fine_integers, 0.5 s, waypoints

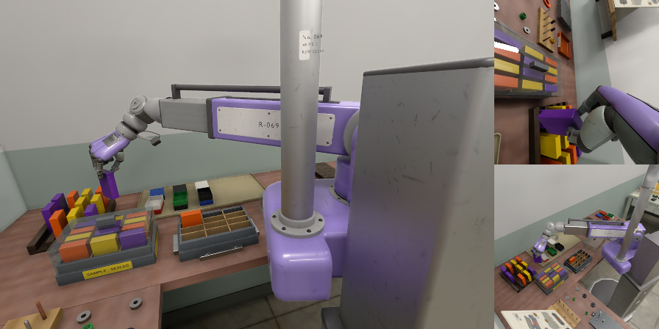R 280 691 204, 27 43 -86, -85 53 0, 1, tips 15 33 121, 15 65 122, 7 32 70, -8 29 64, -17 31 57. Base. Camera -385 244 441, 95 2 -33, 0 -100 -5
28029,69088,20409,-12843,23200,3542,107,1540,3258,12136,1532,6518,12244,696,3212,7010,-758,2895,6421,-1715,3089,5681,0,0,0

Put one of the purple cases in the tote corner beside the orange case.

25659,51247,20197,-19852,18732,5312,0,1636,4242,11833,1648,5534,12042,688,3203,7050,-778,2921,6313,-1648,3053,5793,-3,-5,-1
